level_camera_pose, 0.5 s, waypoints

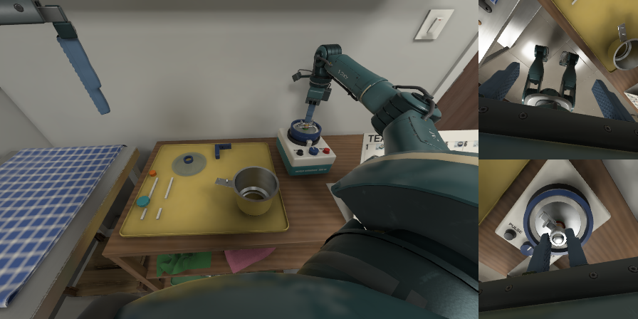R 272 331 616, -1 100 0, 45 0 89, 23. L -212 85 161, 0 100 0, 82 0 57, 110. Base. Head -35 42. Camera 1311, 0 67 74, 100 0 0
R568583404499600500545500589023 L447521290500600500582500557110 B500500500 E500500

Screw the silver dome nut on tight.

R568583404499600501570500571014
